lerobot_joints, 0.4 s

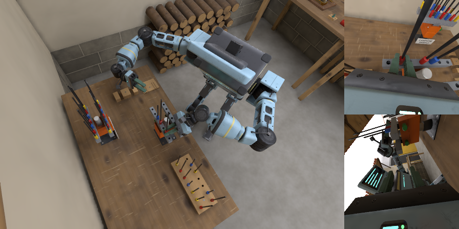R joints 121 74 -95 87 1 82 -10, 492 -321 938, -7 100 0, 0 0 -100, 44. L joints 135 24 -86 100 -122 58 54, 636 -28 976, 69 -45 -57, -55 -83 0, 14. Torso joints 267. Base. Camera 948 181 1876, -40 -25 -88, -63 78 7
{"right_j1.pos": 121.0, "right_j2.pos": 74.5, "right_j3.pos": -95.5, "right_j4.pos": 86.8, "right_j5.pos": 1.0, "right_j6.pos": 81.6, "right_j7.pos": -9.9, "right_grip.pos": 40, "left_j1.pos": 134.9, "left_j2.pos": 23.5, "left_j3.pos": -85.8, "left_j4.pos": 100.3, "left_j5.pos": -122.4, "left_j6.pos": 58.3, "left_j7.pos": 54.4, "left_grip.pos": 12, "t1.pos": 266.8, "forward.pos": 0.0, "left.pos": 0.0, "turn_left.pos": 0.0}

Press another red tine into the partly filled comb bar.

{"right_j1.pos": 121.0, "right_j2.pos": 74.5, "right_j3.pos": -95.5, "right_j4.pos": 86.8, "right_j5.pos": 1.0, "right_j6.pos": 81.6, "right_j7.pos": -9.9, "right_grip.pos": 40, "left_j1.pos": 134.9, "left_j2.pos": 23.5, "left_j3.pos": -85.8, "left_j4.pos": 100.5, "left_j5.pos": -122.5, "left_j6.pos": 58.4, "left_j7.pos": 54.5, "left_grip.pos": 26, "t1.pos": 266.8, "forward.pos": 0.0, "left.pos": 0.0, "turn_left.pos": 0.0}
